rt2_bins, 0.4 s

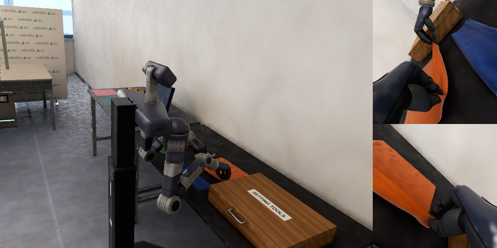R 454 -118 907, 32 1 -95, 93 20 32, 0, tips 15 39 124, 22 51 126, 5 48 125, -13 47 122, -27 49 109. L 443 135 893, 25 -28 -93, -12 94 -32, 0, tips 13 -40 125, 21 -48 125, 3 -49 127, -13 -47 122, -28 -49 110. Base. Camera -475 -1376 1799, 43 83 -35, 90 -43 8

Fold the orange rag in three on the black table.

0 142 132 134 126 165 130 255 128 128 128 128 128 128 128 128 128 128 128 128 128 128 128 135 130 130 123 141 130 255 128 128 128 128 128 128 128 128 128 128 128 128 128 128 128 128 128 128
